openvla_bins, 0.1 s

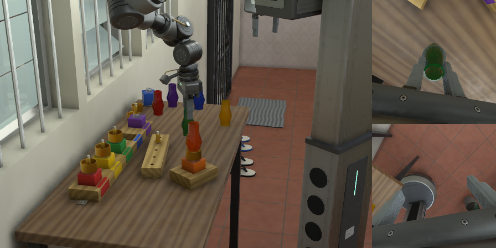R 324 -377 2173, 1 93 37, 76 -25 61, 110. L 8 -34 1786, 1 93 37, -25 -36 90, 30. Base. Camera 1511, -1 -93 -37

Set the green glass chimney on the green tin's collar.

128 128 128 128 128 128 255 124 115 119 128 123 126 47 128 128 128
